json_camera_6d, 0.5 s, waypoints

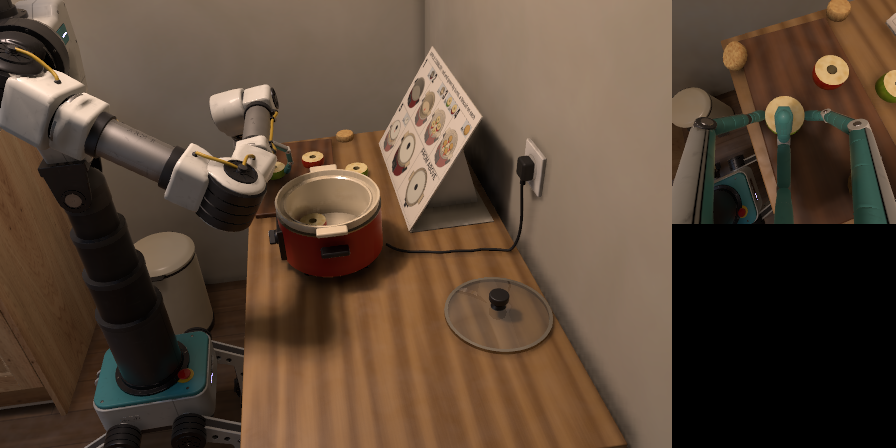R -166 -125 1528, 21 41 89, 74 53 -42, 67, tips 0 -37 200, 33 21 200, 38 -22 122. Camera 807, -9 -81 -58
{"arm": {"position": [-0.166, -0.125, 1.528], "rotation": [0.643, -0.742, 0.187, 0.737, 0.534, -0.416], "gripper": 0.067, "thumb": [0.000, -0.037, 0.200], "index": [0.033, 0.021, 0.200], "middle": [0.038, -0.022, 0.122]}}

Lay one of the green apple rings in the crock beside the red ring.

{"arm": {"position": [-0.109, -0.181, 1.342], "rotation": [0.767, -0.639, 0.054, 0.561, 0.627, -0.541], "gripper": 0.053, "thumb": [0.000, -0.032, 0.200], "index": [0.027, 0.014, 0.199], "middle": [0.038, -0.021, 0.122]}}
